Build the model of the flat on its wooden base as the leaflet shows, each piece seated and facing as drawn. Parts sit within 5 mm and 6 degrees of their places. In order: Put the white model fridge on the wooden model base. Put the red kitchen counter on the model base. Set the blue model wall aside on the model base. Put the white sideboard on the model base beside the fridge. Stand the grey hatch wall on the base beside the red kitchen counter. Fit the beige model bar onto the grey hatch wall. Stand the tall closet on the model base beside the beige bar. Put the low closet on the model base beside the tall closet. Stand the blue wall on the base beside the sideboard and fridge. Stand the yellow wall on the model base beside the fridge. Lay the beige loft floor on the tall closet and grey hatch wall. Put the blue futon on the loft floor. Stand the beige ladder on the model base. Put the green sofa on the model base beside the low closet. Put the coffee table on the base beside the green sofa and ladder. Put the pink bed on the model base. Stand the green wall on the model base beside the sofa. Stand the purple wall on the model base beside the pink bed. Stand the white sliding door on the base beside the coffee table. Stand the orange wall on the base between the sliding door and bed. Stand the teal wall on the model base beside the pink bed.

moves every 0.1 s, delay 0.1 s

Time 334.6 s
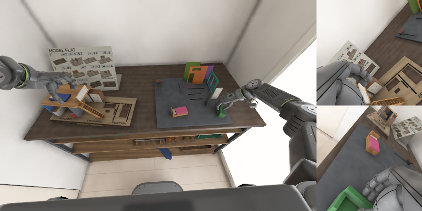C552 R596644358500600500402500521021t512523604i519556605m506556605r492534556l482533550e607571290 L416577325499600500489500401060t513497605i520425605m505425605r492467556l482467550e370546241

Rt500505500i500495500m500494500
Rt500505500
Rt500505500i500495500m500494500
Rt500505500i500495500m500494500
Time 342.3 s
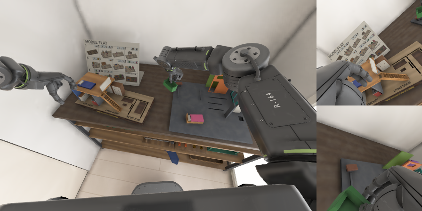C552 R521613386489599497577510563004t512530604i519547605m505547606r491536547l482536543e556545317 L417577325500600500489500401060t513497605i520425605m505425605r492467556l482467550e371546241

B508478580
B508478581
B507478580
B507479577
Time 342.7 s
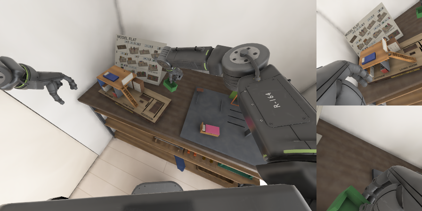C552 R521613386489599497577510563004t512530604i519547605m505547606r491536547l482536543e557545314 L417577325500600500489500401060t513497605i520425605m505425605r492467556l482467550e370546244

B507481572
B506483566
B505484558
B505486549
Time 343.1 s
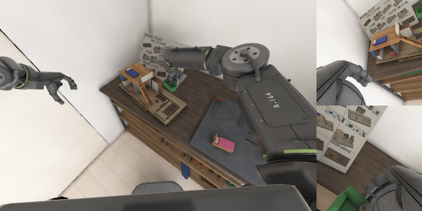C552 R521613386489599497577510563004t512530604i519547605m505547606r491536547l482536543e557545315 L417577325500600500489500401060t513497605i520425605m505425605r492467556l482467550e370546243

B504489539
B502493529
B501496517
hold
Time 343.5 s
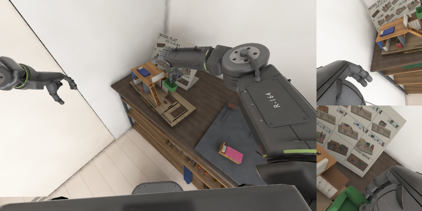C552 R520613385489599497577510563004t512530604i519547605m505547606r491536547l482536543e556545316 L417577325500600500489500401060t513497605i520425605m505425605r492467556l482467550e370546241

hold
hold
R504515499500500499500
R507531499
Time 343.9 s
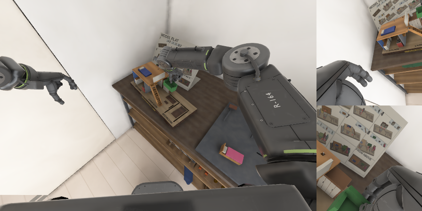C552 R521613386489599497577510563004t512530604i519547605m505547606r491536547l482536543e556545316 L417577325500600500489500401060t513497605i520425605m505425605r492467556l482467550e371546241

R510549499501500497500i499492497m499490495
R511557499501500497500
R510555499
R508547498501500498500e487530498
